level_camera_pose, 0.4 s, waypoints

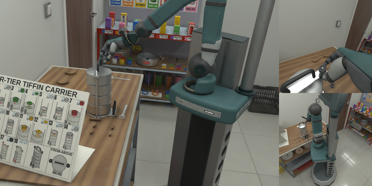R -140 473 1273, -51 79 -33, -54 0 84, 12, tips 13 28 124, 16 66 125, 6 44 68. Base. Camera 1620, 3 45 90, 100 -6 0
R465618568449579467446500584012t500500500i500500500m500500500 B500500500

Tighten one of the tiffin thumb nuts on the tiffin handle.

R464618568471592472429499571017t500497500i500503500m500500502
